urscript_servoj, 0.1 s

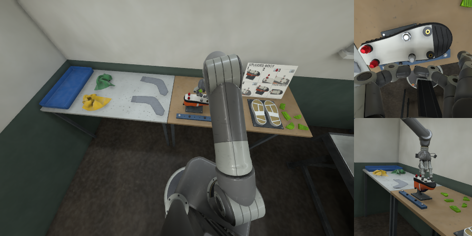R joints -41 50 -23 82 5 61 81, 635 283 201, 0 0 -100, 9 -100 0, 4, tips 0 -16 153, 30 103 173, 0 11 155, -30 105 171. Torso joints 882. Camera -1 187 934, 44 23 -87, 45 -89 0
servoj([-0.7152, 0.8716, -0.3957, 1.4326, 0.0924, 1.0656, 1.4109])
rq_move(248)
set_thumb([0.000, -0.016, 0.153])
set_index([0.030, 0.103, 0.173])
set_middle([0.000, 0.011, 0.155])
set_ring([-0.030, 0.105, 0.171])
set_torso([0.882])

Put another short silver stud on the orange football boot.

servoj([-0.6435, 0.8133, -0.2951, 1.4791, -0.0043, 1.0363, 1.0519])
rq_move(218)
set_thumb([0.000, -0.025, 0.158])
set_index([0.030, 0.120, 0.161])
set_middle([0.000, 0.022, 0.160])
set_ring([-0.030, 0.121, 0.160])
